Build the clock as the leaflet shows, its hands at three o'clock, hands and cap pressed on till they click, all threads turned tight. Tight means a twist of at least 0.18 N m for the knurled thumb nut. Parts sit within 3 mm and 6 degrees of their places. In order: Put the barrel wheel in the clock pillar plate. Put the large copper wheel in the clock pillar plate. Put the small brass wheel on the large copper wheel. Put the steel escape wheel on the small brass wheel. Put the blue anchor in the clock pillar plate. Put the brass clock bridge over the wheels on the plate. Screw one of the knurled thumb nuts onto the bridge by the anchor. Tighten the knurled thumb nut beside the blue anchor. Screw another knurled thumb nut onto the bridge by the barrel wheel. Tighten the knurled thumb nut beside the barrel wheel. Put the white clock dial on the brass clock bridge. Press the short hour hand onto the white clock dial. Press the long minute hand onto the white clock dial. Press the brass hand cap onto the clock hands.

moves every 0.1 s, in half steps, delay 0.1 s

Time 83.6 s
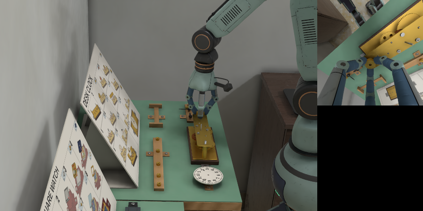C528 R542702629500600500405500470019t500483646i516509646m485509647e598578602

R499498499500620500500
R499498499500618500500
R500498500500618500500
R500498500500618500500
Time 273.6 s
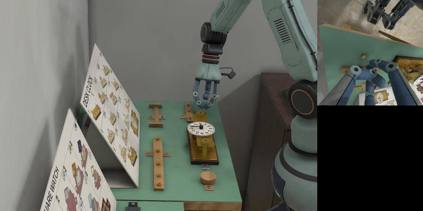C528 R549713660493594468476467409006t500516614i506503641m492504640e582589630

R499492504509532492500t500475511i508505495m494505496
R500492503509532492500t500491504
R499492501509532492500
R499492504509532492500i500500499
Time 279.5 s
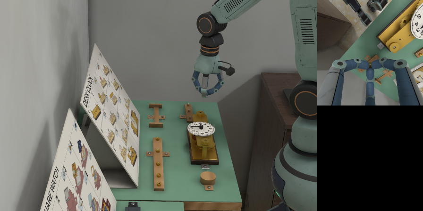C528 R547695643500600501404500472006t500489632i511505633m491505633e601577602

R484498395
R484498395
R484498397
R488500417
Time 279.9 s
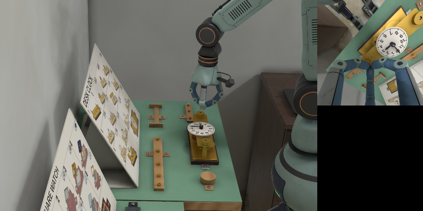C528 R543694620500600501404500472006t500489632i511505633m492505633e607576599

R491504438
R492516464
R496524483t500506496i491495493m508495493
R498518493t500505497i492496494m507496495
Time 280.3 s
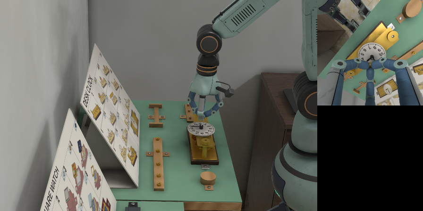C528 R541695606500600501404500472006t500489632i511505633m492505633e607576600

hold
hold
hold
R500502500t500508494i488494490m511493491
R500506500t500512491i484491486m515491486
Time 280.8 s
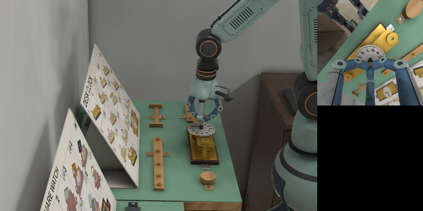C528 R541698605500600500404500472006t500489632i511505633m491505633e605576600

R500512500i483491485m516490486
R500516500
R500516500
R500514500
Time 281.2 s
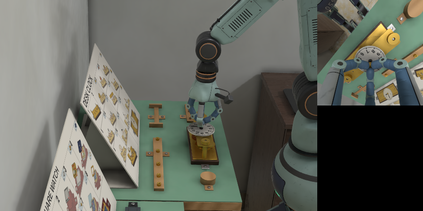C528 R541700605500600500404500472006t500489632i511505632m492505633e604577600

R500514500
R500518500t500514490i481490483m518489483
Rt500516488i479489481m520488480
Rt500517487i478488479m522487478
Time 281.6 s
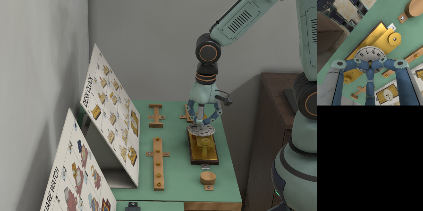C528 R541701605500600500404499472006t500489632i511505632m491505632e603577600

R500506500
R500498500
R500494500
R500492500
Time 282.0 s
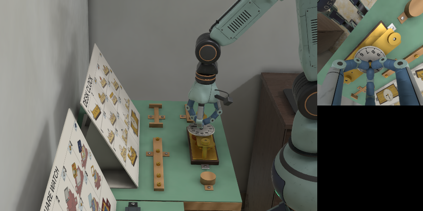C528 R541701605500600500404500472006t500489632i511505632m492505632e603577600

hold
R500498500
R500498500
hold
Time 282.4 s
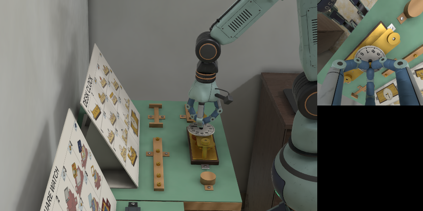C528 R541700605500600500404500472006t500489632i511505632m492506632e604577600

R500500500
R500502500
R500506500
R500512500
R500518500
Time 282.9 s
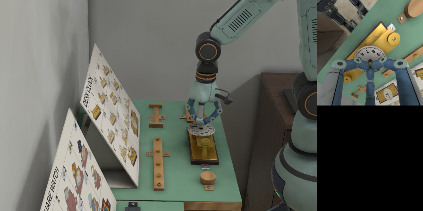C528 R541700605500600500404500472006t500489632i511505632m492506632e603577600

R500518500
R500524500
R500524500
R501520499
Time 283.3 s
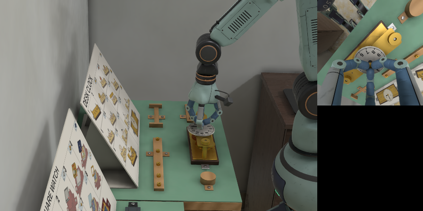C528 R541701605499600500404499472006t500489631i511506631m491506632e602577600

R501508499
R501496499
R501492499
R501490499
